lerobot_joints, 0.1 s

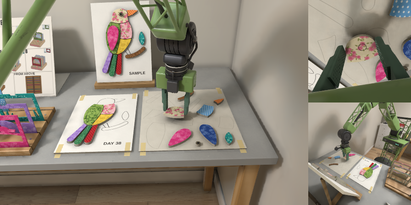R joints 2 54 83 0 43 -4, 990 -37 28, 0 0 -100, 2 -100 0, 57. Torso joints 628. Camera 358 -220 503, 77 31 -56, 35 -94 -4
{"j1.pos": 2.3, "j2.pos": 53.8, "j3.pos": 83.4, "j4.pos": 0.3, "j5.pos": 42.9, "j6.pos": -3.8, "grip.pos": 55, "t1.pos": 628.4}

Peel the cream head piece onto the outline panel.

{"j1.pos": -0.4, "j2.pos": 53.4, "j3.pos": 82.9, "j4.pos": 0.3, "j5.pos": 43.8, "j6.pos": -3.1, "grip.pos": 50, "t1.pos": 628.4}
